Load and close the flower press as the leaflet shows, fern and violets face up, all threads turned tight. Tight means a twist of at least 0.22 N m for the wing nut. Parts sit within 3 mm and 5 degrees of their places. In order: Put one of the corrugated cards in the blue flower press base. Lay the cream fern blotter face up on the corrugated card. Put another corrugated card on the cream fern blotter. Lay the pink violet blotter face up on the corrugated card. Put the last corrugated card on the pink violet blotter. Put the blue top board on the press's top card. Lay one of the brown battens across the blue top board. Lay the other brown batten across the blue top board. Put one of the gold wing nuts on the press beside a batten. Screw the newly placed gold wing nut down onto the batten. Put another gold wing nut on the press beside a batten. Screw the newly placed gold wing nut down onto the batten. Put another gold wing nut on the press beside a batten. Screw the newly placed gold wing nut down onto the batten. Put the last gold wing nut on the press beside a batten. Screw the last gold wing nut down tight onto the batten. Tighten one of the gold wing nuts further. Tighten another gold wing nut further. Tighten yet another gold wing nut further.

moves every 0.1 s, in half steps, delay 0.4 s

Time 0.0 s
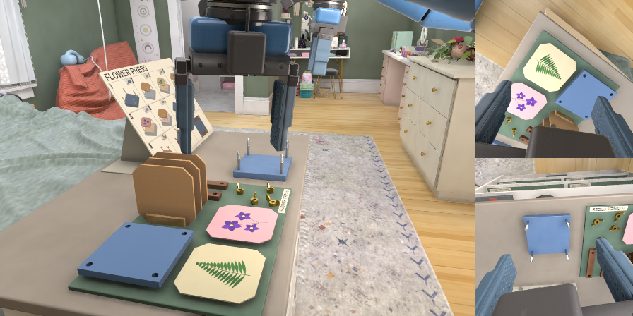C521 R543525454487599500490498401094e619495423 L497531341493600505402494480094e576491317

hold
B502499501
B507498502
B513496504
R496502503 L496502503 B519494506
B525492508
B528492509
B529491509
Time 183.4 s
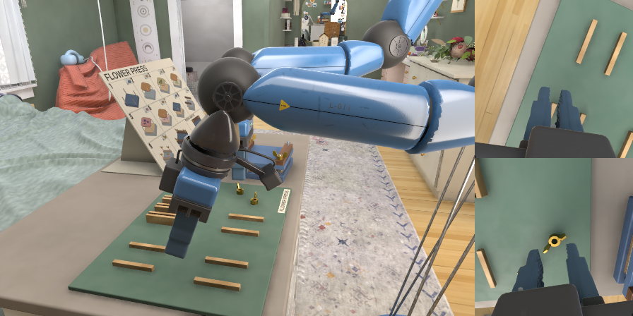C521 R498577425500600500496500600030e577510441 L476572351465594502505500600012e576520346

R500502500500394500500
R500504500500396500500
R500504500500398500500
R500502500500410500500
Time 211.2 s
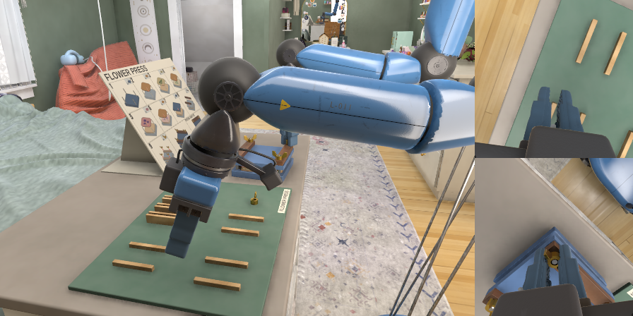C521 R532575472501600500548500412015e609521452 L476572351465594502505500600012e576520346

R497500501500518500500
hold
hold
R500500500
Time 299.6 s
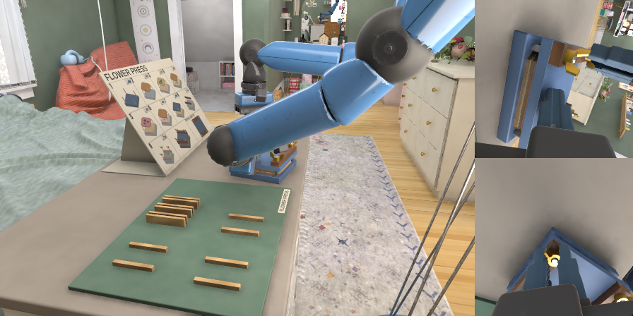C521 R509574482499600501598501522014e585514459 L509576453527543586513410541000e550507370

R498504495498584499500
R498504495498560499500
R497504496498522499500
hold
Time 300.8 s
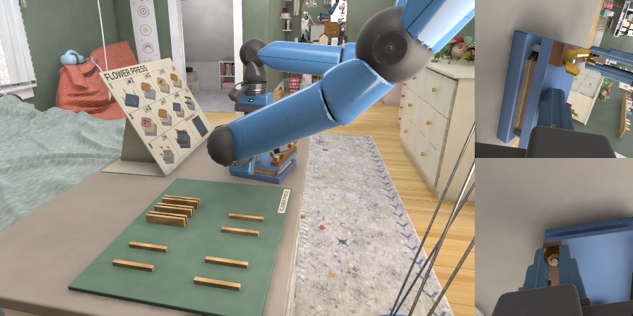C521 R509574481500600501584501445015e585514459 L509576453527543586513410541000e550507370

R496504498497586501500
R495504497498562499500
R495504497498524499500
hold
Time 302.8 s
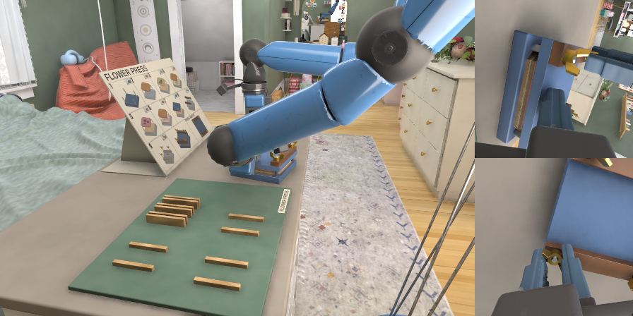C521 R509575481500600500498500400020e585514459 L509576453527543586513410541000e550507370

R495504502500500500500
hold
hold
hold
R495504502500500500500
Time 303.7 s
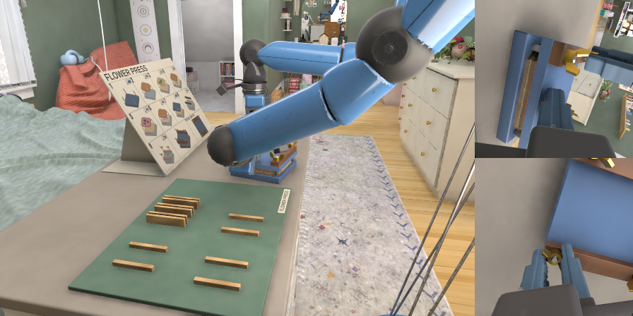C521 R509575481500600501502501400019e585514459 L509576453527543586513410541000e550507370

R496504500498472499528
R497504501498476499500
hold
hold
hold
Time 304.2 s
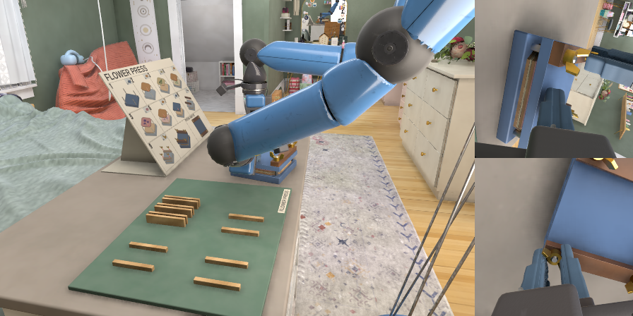C521 R509575481500600500509500400016e585514459 L509576453527543586513410541000e550507370

R496504500501500498500
hold
hold
R496504503500496500500
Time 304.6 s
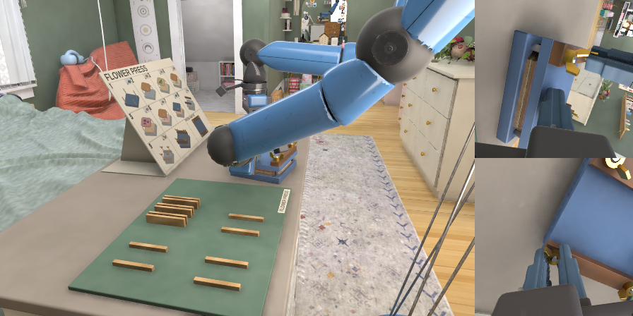C521 R509575481499600500517500401014e585514459 L509576453527543586513410541000e550507370

R496504503500472500500
R496504503498444499500
R495504502498418499500
R495504502500400500500
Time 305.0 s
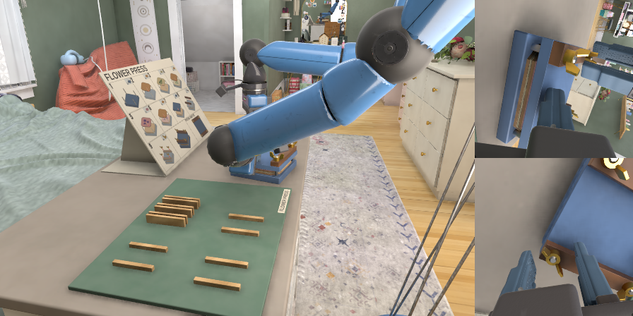C521 R509575481500600500518500402046e586514459 L509576453527543586513410541000e550507370

R495504502500394500500
R496504503501392498500
R496504503501392498500
R495504502498394499500
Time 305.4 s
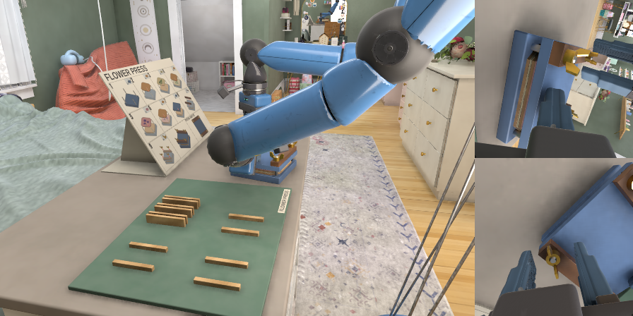C521 R509575481500600500562500422046e586514459 L509576453527543586513410541000e550507370

R495504502498394499500
R494504503500392500500
R496504503500392500500
R496504503501392498500
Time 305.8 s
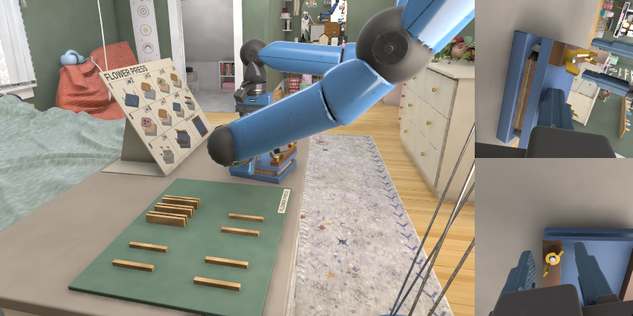C521 R509575481500600500600500493046e586514459 L509576453527543586513410541000e550507370

R495504502501394498500
R495504502498396499500
R495504502498408499500
R496504503500424500500
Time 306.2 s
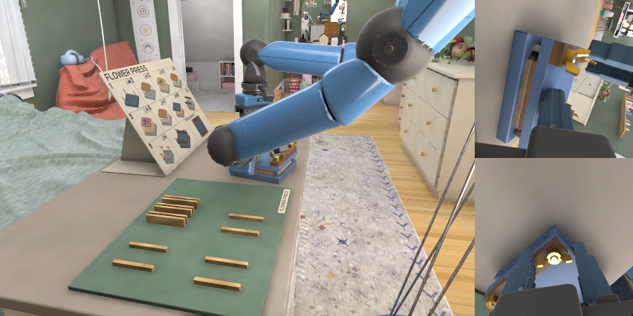C521 R509575481499600500573500569046e586514459 L509576453527543586513410541000e550507370

R496504503500444500500
R495504502501464498500
R495504502501482498500
hold
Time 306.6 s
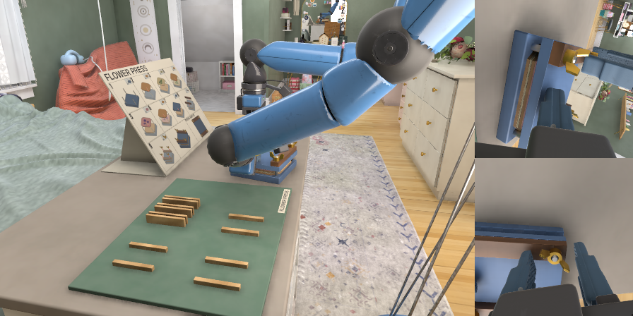C521 R509575481500600500507500600046e586514459 L509576453527543586513410541000e550507370

hold
R495504502500500500465
hold
hold
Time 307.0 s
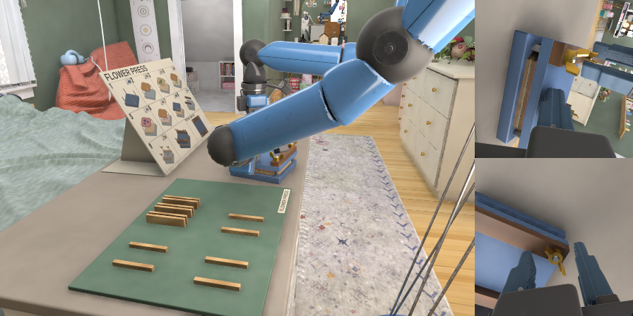C521 R509575481500600500483500599046e585514459 L509576453527543586513410541000e550507370

hold
hold
hold
hold
hold
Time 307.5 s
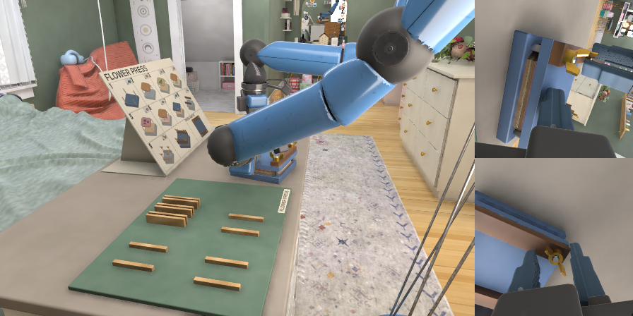C521 R509575481500600500483500599023e586514459 L509576453527543586513410541000e550507370

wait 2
R497504501498520499490
R497504501498538499500
R497504501498528499492
R497504501498512499491
R497504501499506497491
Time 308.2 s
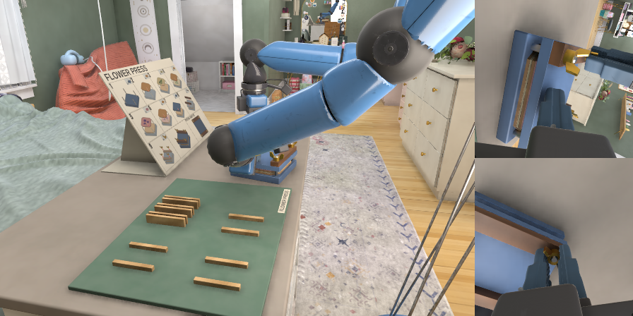C521 R509575481499600501485499599015e586514459 L509576453527543586513410541000e550507370

R497504501501506498491
R497504501500506500500
hold
hold
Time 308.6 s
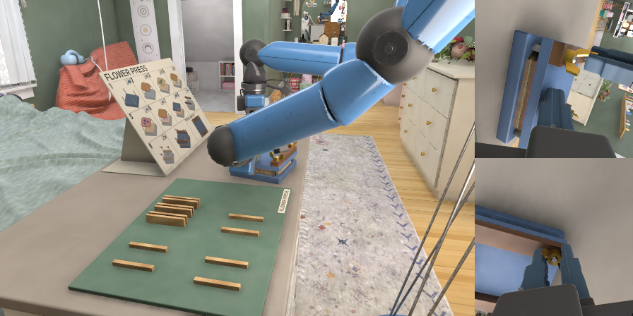C521 R509575481500600500498500600018e585514459 L509576453527543586513410541000e550507370

R497504501498532499500
R497504501498554499500
R497504501500544500490
R497504501501522498490
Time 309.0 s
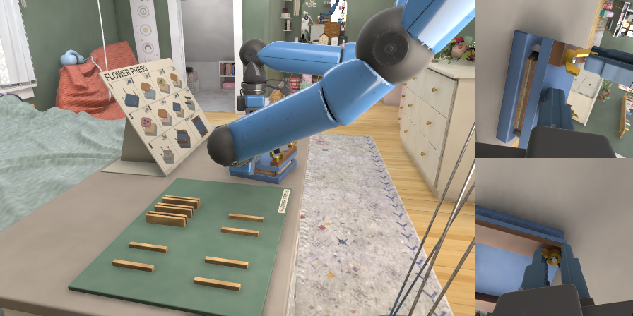C521 R509575481499600500498500600018e585514459 L509576453527543586513410541000e550507370

R499504502499510497490
R500504500498508499490
R500504500498506499490
hold
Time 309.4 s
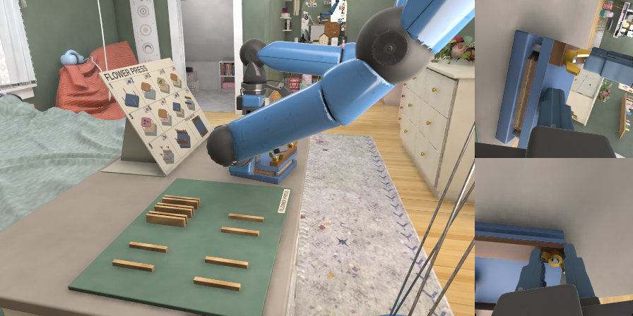C521 R509575481499600501521499598025e586514459 L508576453527543586513410541000e550507370

hold
R496502503500500500500
hold
hold
hold
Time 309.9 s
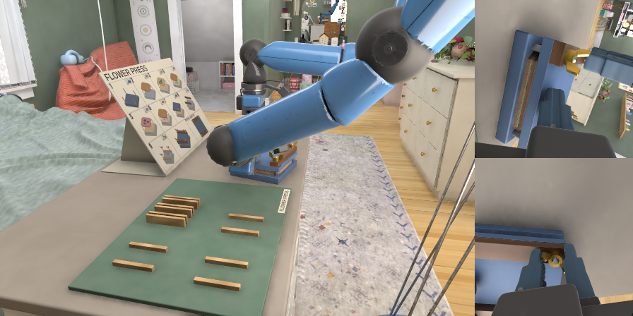C521 R509575481499600501522499598025e586514459 L508576453527543586513410541000e550507370

R496504503500500500500
hold
hold
hold
R499504502497470496510
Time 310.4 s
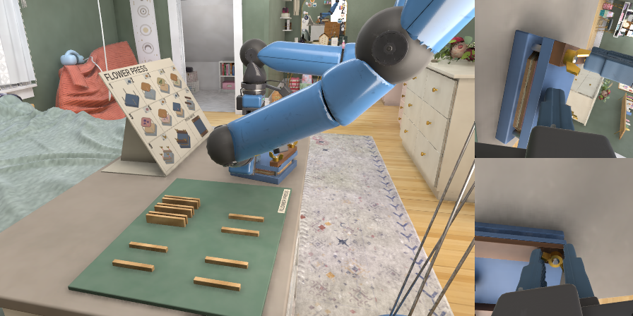C521 R509575481499600501519499598024e586514459 L508576453527543586513410541000e550507370

R500504500497432496500
R504504502499448497504
R501504503499482497500
hold
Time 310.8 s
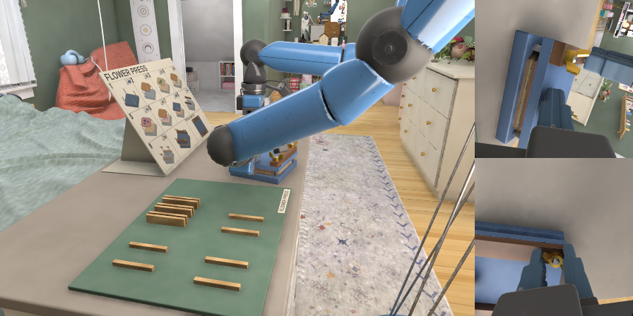C521 R508575481499600501507499600020e585514459 L508576453527543586513410541000e550507370

R492502503500500500500
hold
R495504502500500500476
hold
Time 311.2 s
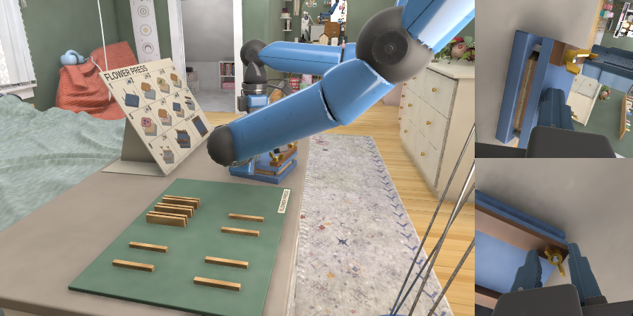C521 R510575481500600500484500599028e586514459 L508576453527543586513410541000e550507370

hold
hold
R497504501498516499500
R499504502498546499500
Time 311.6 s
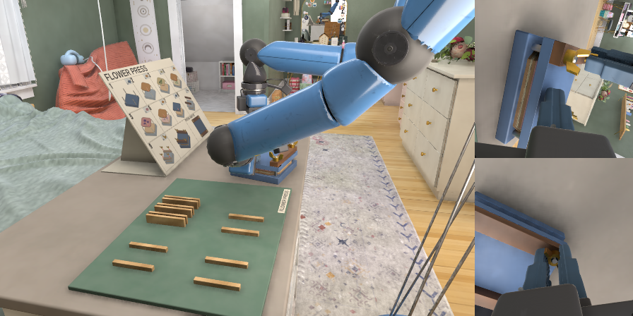C521 R509574481499600501484499599014e586514459 L508576453527543586513410541000e550507370

R500504500498552499500
R499504502498534499500
hold
R499506502499508497500
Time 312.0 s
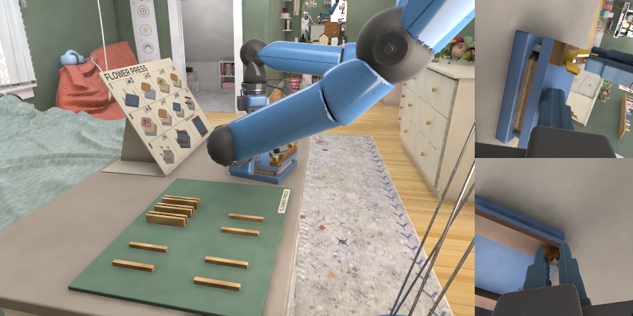C521 R509574481499600500497500600017e586514459 L508576453527543586513410541000e550507370

hold
hold
R501504503499480497520
R502504501499460497500
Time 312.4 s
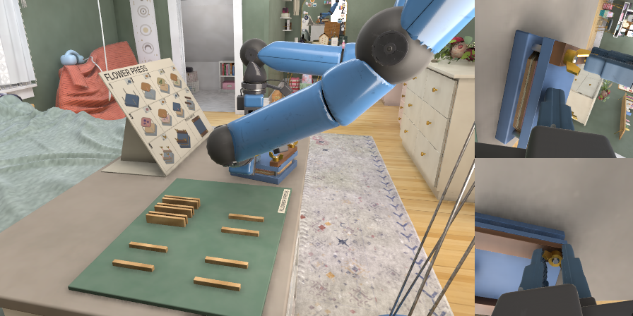C521 R509574481499600500509500600020e586514459 L508576453527543586513410541000e550507370

R504504502499472497500
R504504502498492499530
hold
hold
hold
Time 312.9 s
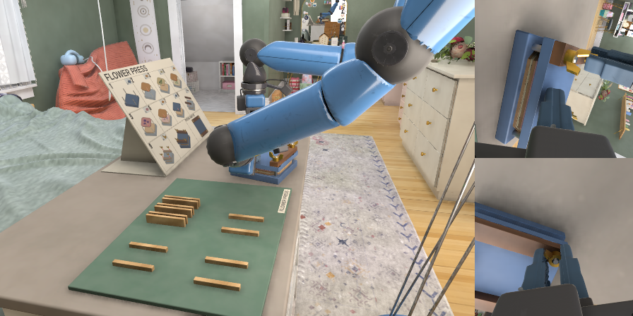C521 R509574481499600501489499599015e586514459 L508576453527543586513410541000e550507370

R495504502498496499500
R495504502498476499500
R496502503501452498500
R496500503501430498500
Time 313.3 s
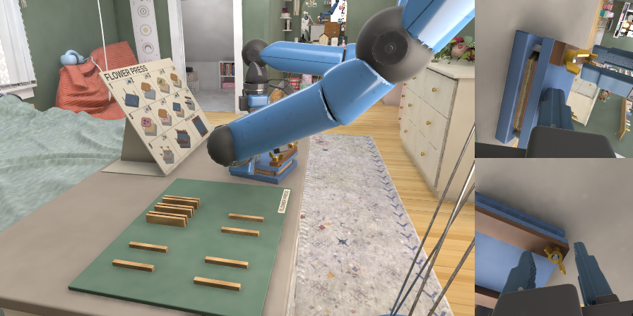C521 R510575481499600500489500599046e587515459 L508576453527543586513410541000e550507370

R495500502500416500500
R495500502500410500500
R496502503500408500500
R496502503498410499500
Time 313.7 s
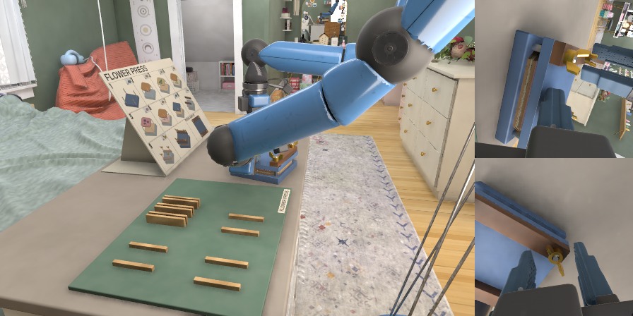C521 R510574481500600500463500593046e586515459 L508576453527543586513410541000e550507370

R495500502498412499500
R495500502500422500500
R496502503501436498500
R496502503501454498500
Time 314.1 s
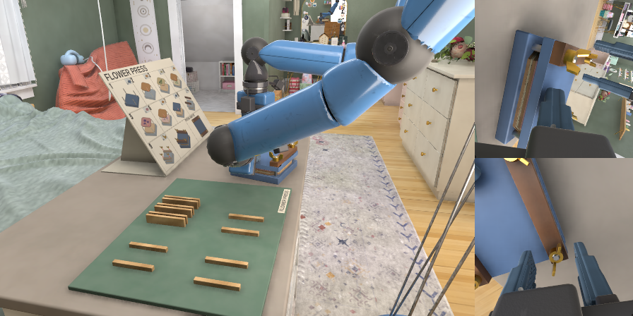C521 R510574481500600500412500548046e586515459 L508576453527543586513410541000e550507370

R495500502500470500500
R496492503500484500500
R496482498500494500484
R500478482500492500500
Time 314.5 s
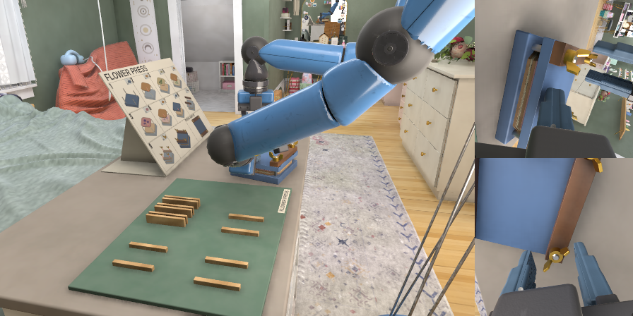C521 R510573481500600500400500495046e586515459 L508576453527543586513410541000e550507370

R507478461498484499500
R514488439498476499500
R520500424499468497500
R521504418501466498500
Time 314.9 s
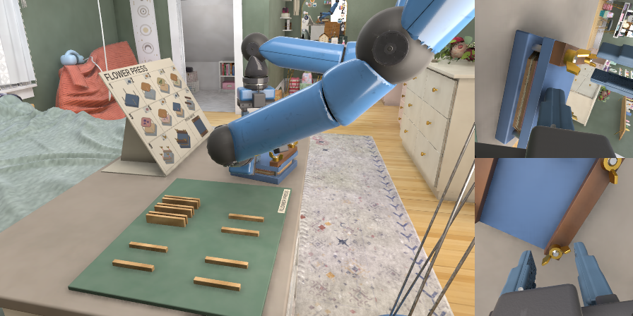C521 R510570480499600500401499483046e587515458 L508576453527543586513410541000e550507370

R519502417500466500500
R521504418498466499500
R520506423498468499500
R513514441498476499500
